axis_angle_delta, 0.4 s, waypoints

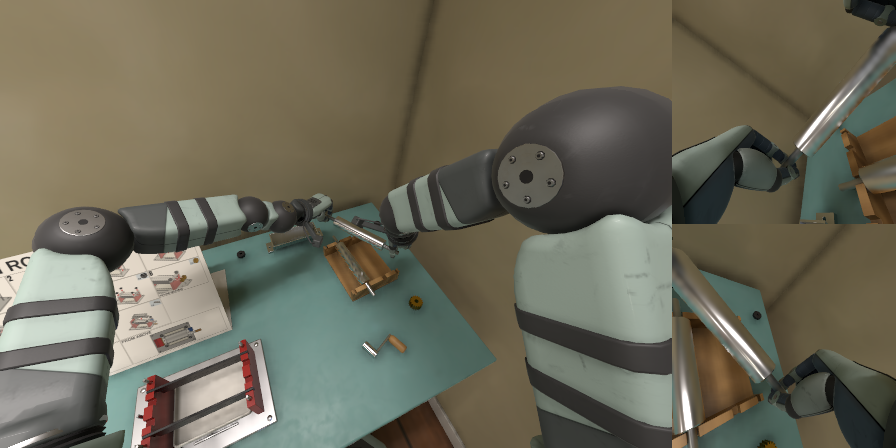R 520 -156 981, -10 8 -99, 80 -58 -13, 0, tips 12 34 104, 14 42 105, 5 38 52, -8 36 47. L 645 12 987, 34 -21 -92, -74 55 -39, 0, tips 12 -35 104, 14 -43 105, 5 -38 53, -8 -36 47. Base. Camera 137 -1 1481, 70 -1 -72, -2 -100 0

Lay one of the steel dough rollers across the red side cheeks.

right position: 3.3 -0.5 2.2; rotation: 0.35 -0.39 0.85 25.7; gripper: 0.1; thumb: 0.4 1.7 -0.7; index: 0.4 -1.6 -0.8; middle: 0.0 0.0 0.1; ring: 0.0 0.0 0.0
left position: -4.3 2.5 1.9; rotation: -0.63 0.04 0.77 21.8; thumb: 0.5 -1.7 -0.7; index: 0.3 1.5 -0.7; middle: 0.0 0.0 0.0; ring: 0.0 0.1 0.0
base: 0.0 0.0 0.0
